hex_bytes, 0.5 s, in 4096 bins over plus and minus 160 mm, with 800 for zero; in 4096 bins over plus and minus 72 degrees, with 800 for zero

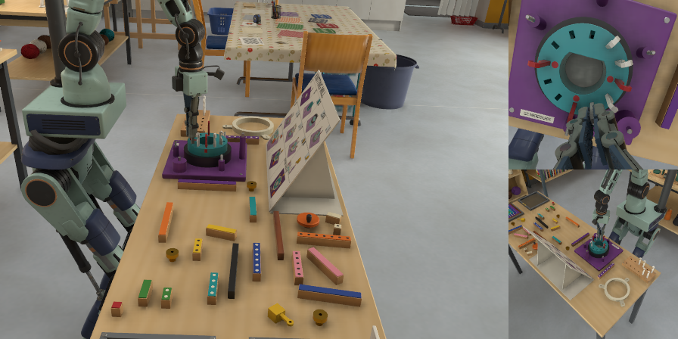R -158 571 1338, 0 100 0, 50 0 -86, 4. Base. Camera 686, 2 46 89, 100 -4 0

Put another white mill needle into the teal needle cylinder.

800800795800800800DCC800800800
